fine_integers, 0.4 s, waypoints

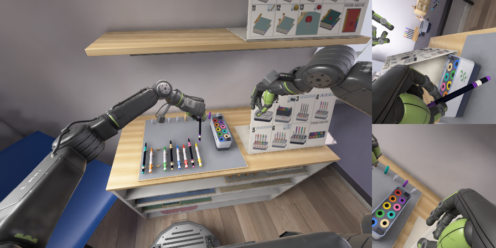R 443 -320 275, 1 0 -100, 100 1 1, 13, tips 20 24 125, 21 61 126, 5 43 114, -9 34 64, -20 35 59. L 539 -132 161, 33 -35 -87, 49 86 -16, 0, tips 24 -42 123, 22 -61 125, 5 -37 69, -9 -34 64, -20 -36 59. Base. Camera 103 -13 585, 69 -9 -72, -13 -99 0
44344,-32000,27472,22073,22271,161,1315,2049,2392,12470,2125,6110,12567,490,4305,11388,-911,3433,6431,-2007,3482,5886,53906,-13213,16149,6385,26122,-3787,0,2381,-4171,12296,2212,-6149,12487,534,-3727,6859,-899,-3392,6430,-1989,-3558,5870,0,0,0

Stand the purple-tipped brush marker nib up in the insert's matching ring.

44345,-32010,27460,22073,22275,164,1327,2047,2474,12427,2127,6103,12568,490,4298,11390,-928,3451,6377,-1890,3422,5969,56298,-22075,20556,7800,21590,-4748,0,2401,-5126,11922,2142,-5324,12204,536,-3734,6859,-914,-3341,6453,-1920,-3516,5939,4,8,3
